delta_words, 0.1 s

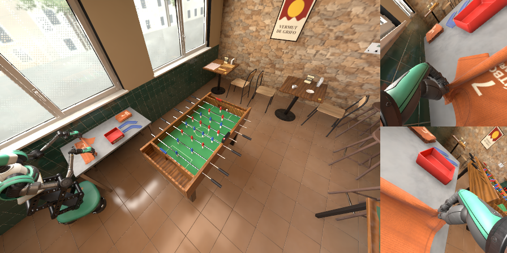R -1325 1352 838, 6 100 6, 64 -9 76, 0, tips 16 39 126, 22 51 126, 8 51 126, -12 47 121, -27 49 109. L -1645 1356 1096, 4 100 6, -64 8 -76, 0, tips 16 -38 124, 21 -53 126, 7 -51 125, -12 -47 121, -28 -49 109. Base. Camera 1436, -4 74 67, 100 6 0

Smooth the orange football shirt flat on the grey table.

R left 1 up 1 near 1 tipaway 0t505545474i496475488m496486493r500501500l500500500 L left 1 up 1 near 1t505458476i497526486m498511494r500500500l500499500 B500500500
